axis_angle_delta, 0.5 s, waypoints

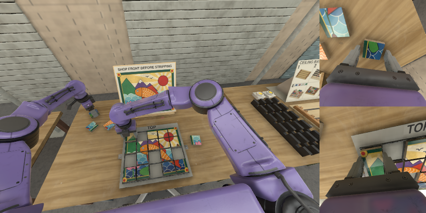R 427 112 42, 0 0 -100, -1 -100 0, 55. L 653 376 26, 0 0 -100, 82 58 0, 70. Base. Camera 127 -12 606, 66 -10 -75, -15 -99 0

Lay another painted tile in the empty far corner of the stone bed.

right position: 0.0 0.0 -1.0; rotation: 0.04 -0.13 -0.99 0.6; gripper: 4.6
left position: 0.0 0.0 -0.6; rotation: -0.32 0.09 0.94 0.1
base: 0.0 0.0 0.0
